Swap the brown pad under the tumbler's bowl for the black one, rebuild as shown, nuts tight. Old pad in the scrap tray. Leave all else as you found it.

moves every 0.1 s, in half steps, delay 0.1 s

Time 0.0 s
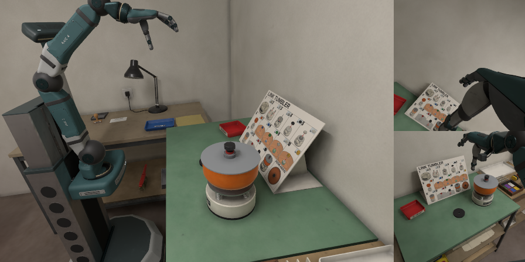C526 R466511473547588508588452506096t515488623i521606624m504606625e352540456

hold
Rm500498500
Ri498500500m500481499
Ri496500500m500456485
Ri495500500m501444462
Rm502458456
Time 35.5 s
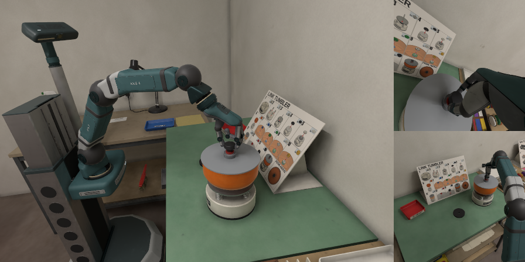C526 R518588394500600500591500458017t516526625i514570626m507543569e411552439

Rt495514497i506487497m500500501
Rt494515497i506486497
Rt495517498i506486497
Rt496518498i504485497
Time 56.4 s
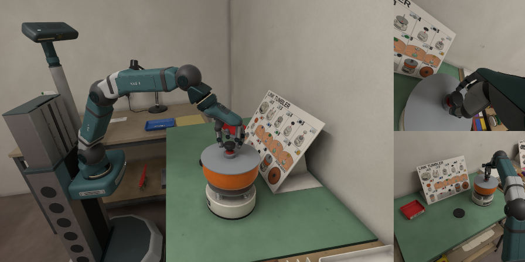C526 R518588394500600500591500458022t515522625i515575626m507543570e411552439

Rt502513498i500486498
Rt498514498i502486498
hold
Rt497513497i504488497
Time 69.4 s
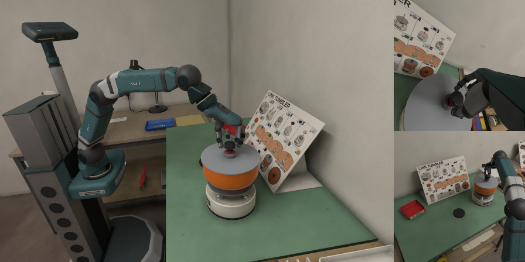C526 R518588394500600500591500458024t511522625i519575626m507545569e411552439

Rt506506499i495493499
Rt502513498i500487498
Rt501515497i502485497
Rt497513498
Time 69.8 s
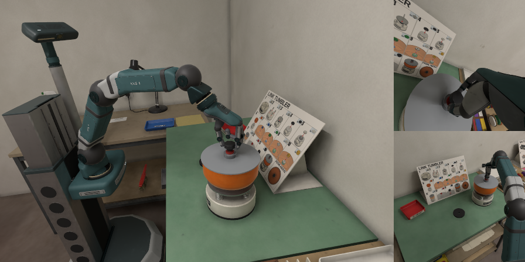C526 R518588394500600500591500459018t517525625i514571625m507545569e411552439

hold
hold
hold
Rt499512497i503487497
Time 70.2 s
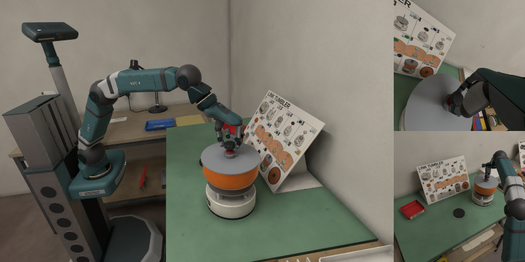C526 R518588394500600500591500459017t513525625i515570625m507545569e411552439

hold
Rt499513497
hold
Rt500513497
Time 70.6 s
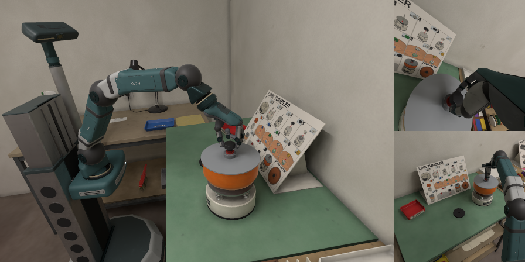C526 R518588394500600500591500459017t511526625i517570625m507545569e411552439

Rt503510498i501491498
Rt502502499i501499499
Rt501496500i501505500
Rt500496500
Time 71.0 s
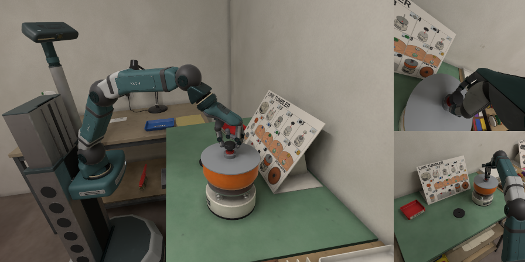C526 R518588394500600500591500459019t512524625i518572625m507545569e411552439

Rt501496500i499503500
Rt502498500i498502500
Ri497501500
Rt499500500i501500500
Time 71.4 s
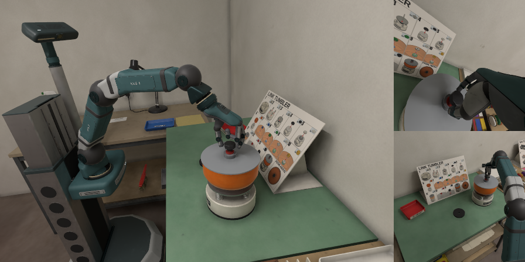C526 R518588394500600500591500458024t514521625i516575625m507545569e411552439

Rt500499500i499499500m500499502
Rt502498500i499499500m499499505
hold
Rt502506500i499492500m500500503
Rt500506500i499490500
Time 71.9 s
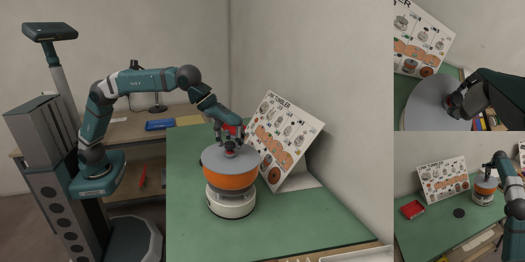C526 R518588394500600500591500459025t515519625i515575625m506543574e411552439

Ri500495500
Rt500501499
Rt500505499i501494499m500500499
Rt501509498i501490498m500500497
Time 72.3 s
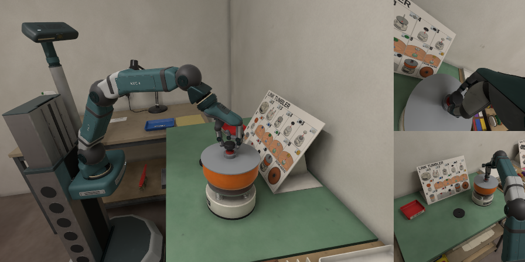C526 R518588394500600500591500459019t515523625i515571626m507544574e411552439

R500498500t501511498i502488497
R500494500m500500497
R498492501t500511497i501488497m500500497
R498490501t501512498m500500497
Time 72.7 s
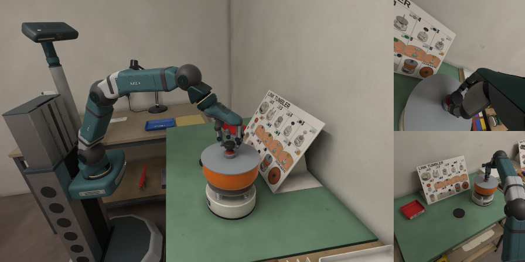C526 R518587394500600500591500459018t515524624i516569625m507544571e411552439

R500490500m500500497
R500490500
R500492500i502489498m500500497
R500494500
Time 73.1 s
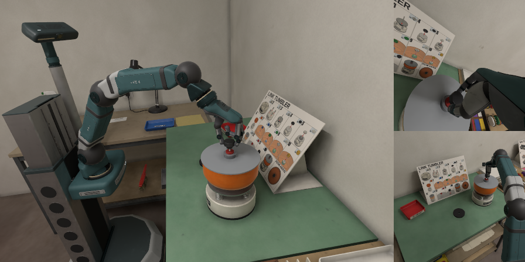C526 R518586394500600500591500459018t515524625i515569625m507544567e411552439

Rm500500497
hold
hold
R506498511500498500500m500501498
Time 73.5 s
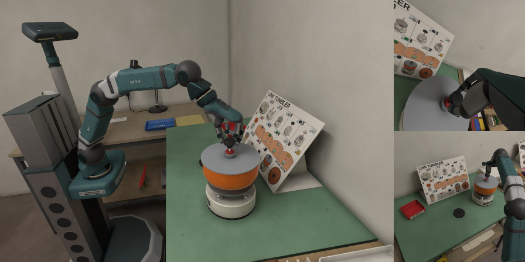C526 R518585394500600500591500459018t515524625i515569626m507544564e411552439

R512498524500496500500
R519500540500492500500
R522502550500490500500
R524512549500490500500
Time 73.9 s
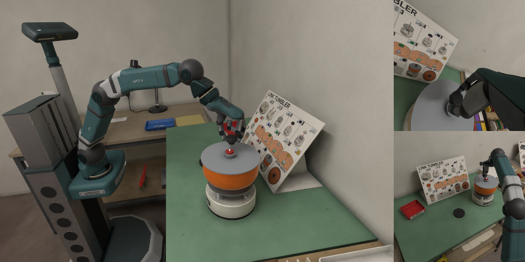C526 R521585401500600500593500463018t515524625i515569626m507545563e413553440

R519526540500492500500
R513538527
R507538515
R504528505
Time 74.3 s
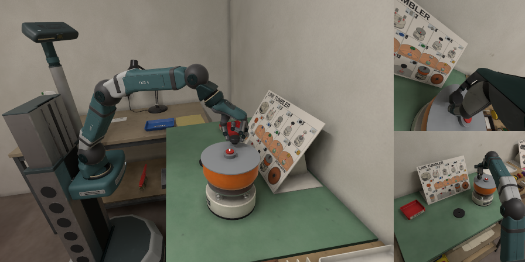C526 R524592407500600500594500467018t515524625i515569626m507545563e413552442

R501514502
R501506502500500500500
hold
hold
hold
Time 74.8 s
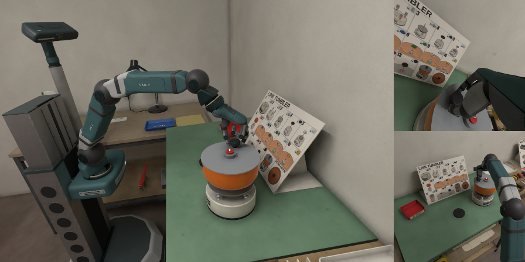C526 R524594407500600500594500467018t515524625i515569626m507545563e413552442

R500500500t500506499i500494499
R500498500t500499500i500499500
Rt500498500i500502500
R500498500t500496500i500504500
R500496500t500490500i500510500m500499503
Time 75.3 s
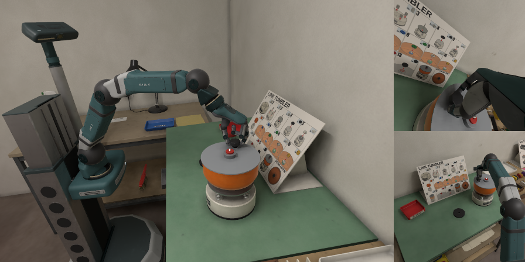C526 R524593407500600500594500467022t515522625i515572626m507545563e413552442

R499496498t500489500i500510500m500499507
R495500491500502500500t500493500m500499509
R491502480500504500500i500502499
R484504465500506500500m500500505
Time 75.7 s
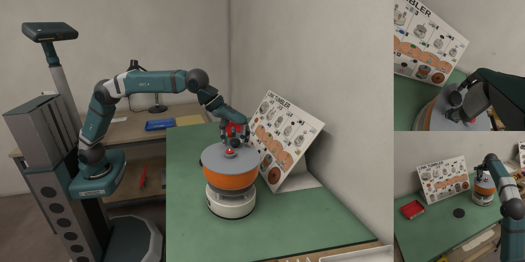C526 R524593405500600500594500465035t515513625i515581626m507543571e412552442

R478506452500508500500
R478508450500510500500
R480508456500508500500
R486504469500506500500
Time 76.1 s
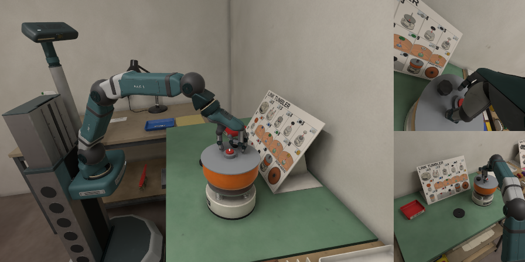C526 R520595396500600500592500460035t515512625i515581625m507543574e411552440

R491502480
hold
hold
hold
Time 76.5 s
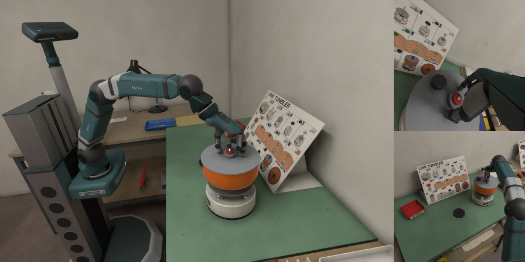C526 R518595394500600500591500458035t515512625i515581625m507543574e410552439

Rt500506500i500494501
Rt500512500i500488501
Ri500488500
Rt500511500i500493500
Rt500501499i500496499
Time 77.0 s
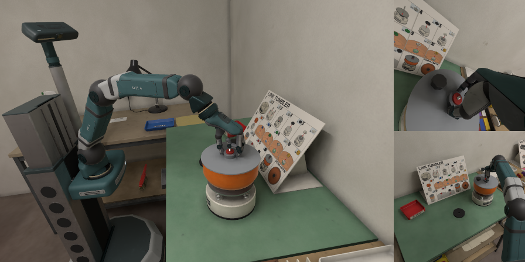C526 R518595394500600500591500458022t515521625i515572626m507543574e410552439

Rt501507498i501490498m500500499
Rt501514496i502482495m500500497
Rt502520495i503480494
Rm500500497
Rm500500497
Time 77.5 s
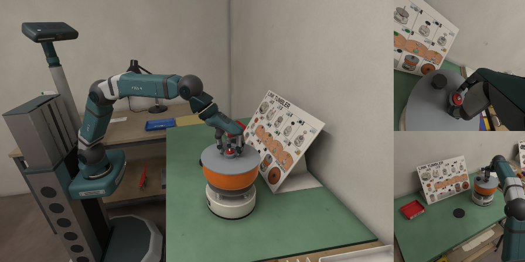C526 R518595394500600500591500458021t515521624i515569625m507543571e410552439

Ri502481495m500500497
R500494500m500500497
R500488500
R500484500m500500497
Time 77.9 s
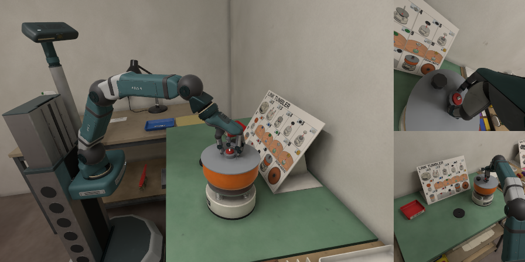C526 R518595394500600500591500458021t515521624i515570625m507544567e410552439

R500484500
R498490501m500500497
hold
hold
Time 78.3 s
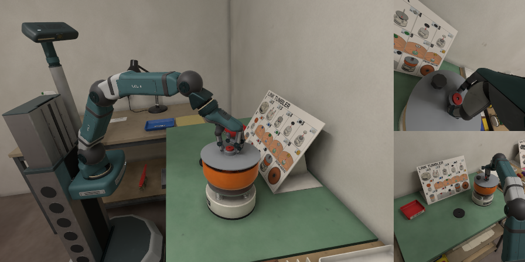C526 R518592394500600500591500458021t515521624i515570625m507544564e410552439

R500498500m500501499
R500494500
R500480500
R500462500
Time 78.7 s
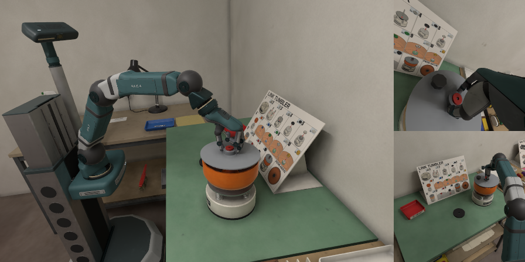C526 R518591394500600500591500458021t515521624i515570625m507544563e411552439

R499452504
R498448513500498500500
R494458533500494500500
R488470554500492500500t500519496
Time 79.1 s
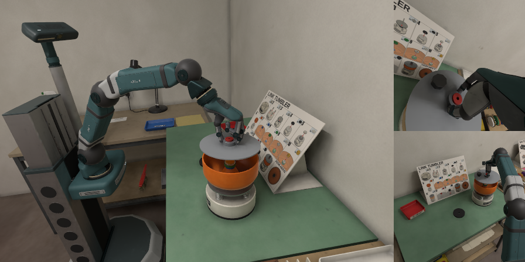C526 R518582396500600500591500459021t515521624i515570625m507545563e411552439

R484486574500490500500
R483498590500486500500
R480512601500484500500
R478520608500482500500
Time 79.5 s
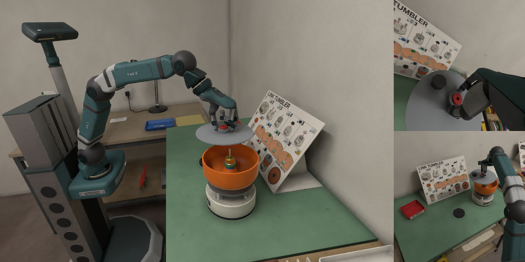C526 R515580411500600500595500468021t515521624i515570625m507545563e402546447

R478528608500482500500
R478534608501482502500
R480536607501480502500
R481538609500480500500
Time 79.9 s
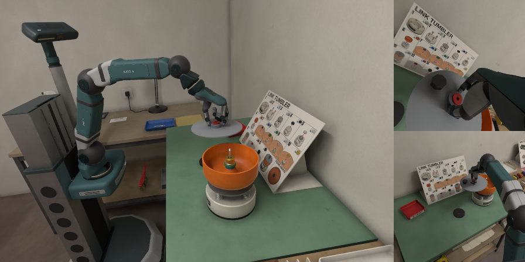C526 R510586433500600500598500481021t515521624i515570625m507545563e393542453

R481540609502480499500
R478542608503480501500
R480544607503480501500
R479546605502480499500
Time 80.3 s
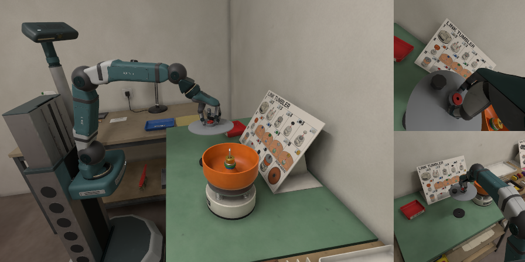C526 R505595455500600500600500496021t515521624i515570625m507545563e387540457

R479550605500478500500
R479550605500478500500
R481552605500478500500
R481552603502480499500
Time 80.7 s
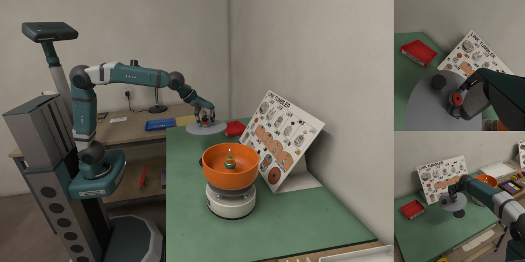C526 R501606476500600499599500511021t515521624i515570625m507545563e385540460

R481554603503480501500
R480556601501480502500
R480560601500478500500
R480564599502480499500
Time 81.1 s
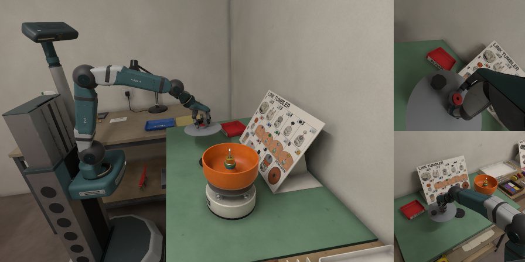C526 R497618496500600500597500526021t515521624i515570625m507545563e388541463

R480564595502482499500
R482566588500482500500
R485562572500486500500
R488558554502490499500
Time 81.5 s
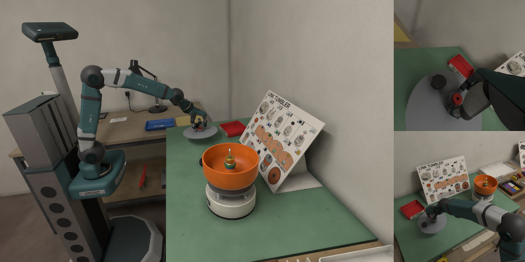C526 R493631514500600499592500539021t515521624i515570625m507545563e394543469

R492552534502494499500
R495542518
R498528507
R499514503
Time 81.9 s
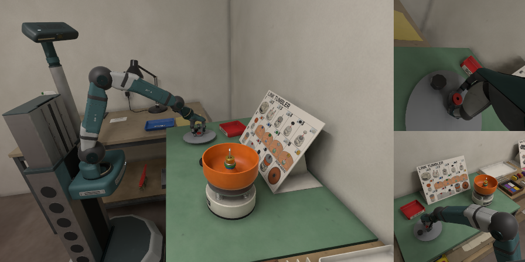C526 R491642520500600500591500543021t515521624i515570625m507545563e398545472

R501504502
hold
hold
hold
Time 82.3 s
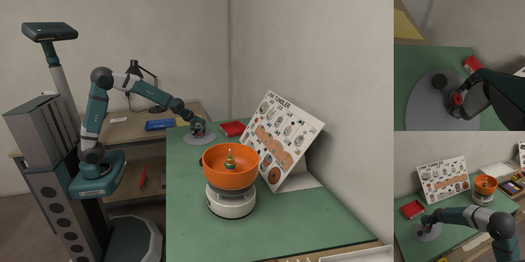C526 R492643520500600500591500542023t515520625i514571626m507545563e398545472

Rt500510498i501490498
R500500500t501500500i500499500
R500498500t500498500i500502500
Rt500496500i500504500
R500496500t500491500i500511500m500499503
R500494500t501486500i501515500m500500506
R500480500t501491500i501511500m500498507
R499464498m499500506
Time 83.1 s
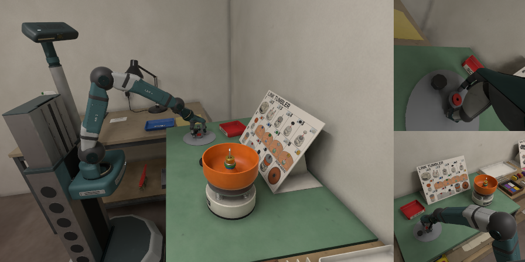C526 R491642520500600500591500542040t515509625i515583626m507544567e398544471

R500454494m499500505
R501452485500504500500m500501504
R509446468501508502500t500501500
R512442448501514502500
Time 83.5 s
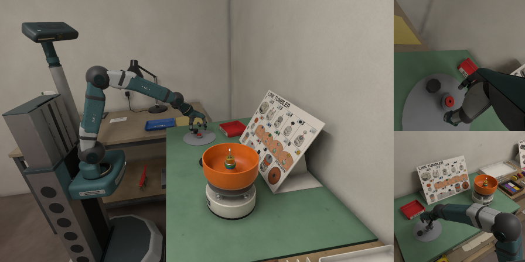C526 R492632518500600501591500541043t515507624i515586626m506544573e393543469

R515442428503518501500
R517442415502520499500
R519444408502522499500
R520446405503524501500
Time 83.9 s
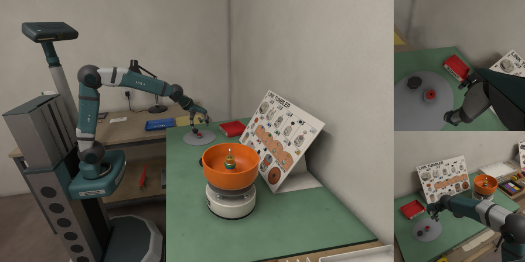C526 R495620503500600502596499528042t515508625i515586626m507544574e387541464

R520450401501524502500
R520452401501524502500
R520454399502524499500
R519454397502524499500
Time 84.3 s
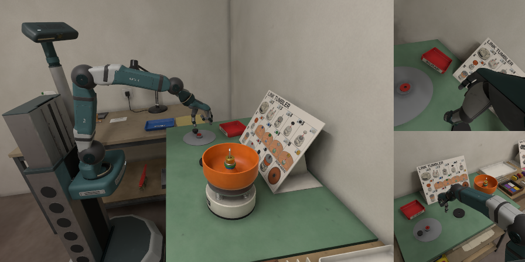C526 R499609484500600504599500511042t515508625i515586626m507544574e385540460

R521458396502524499500
R521460395503526501500
R521460395503526501500
R521460395502524499500
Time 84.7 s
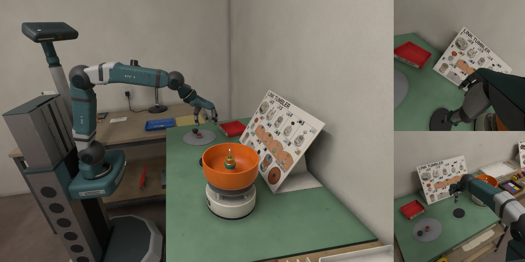C526 R503600463500600506600500493042t515508625i515586626m507544574e386540458

R521464395502524499500
R520466393502524499500
R520466393502522499500
R518466393502522499500
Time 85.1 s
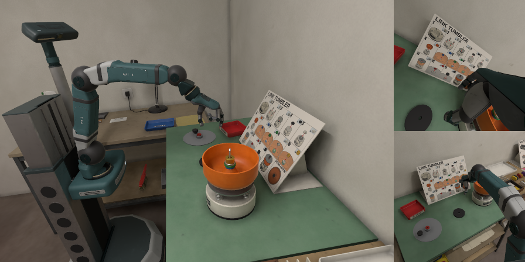C526 R508592443502600508597500475042t515508625i515586626m507544574e391541454

R518468393501522497500
R520472393501522497500
R520474393502522499500
R518478393502520499500
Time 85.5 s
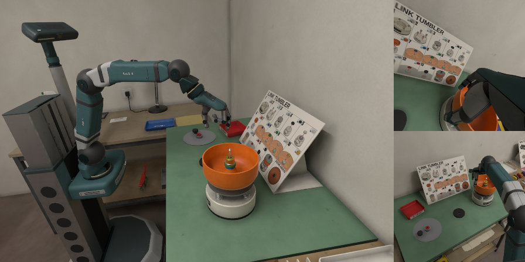C526 R512586421504600509591500460042t515508625i515586626m507544574e399544448

R517484396501520497500
R517490402501518497500
R513502418501514497500
R509512438499510498500
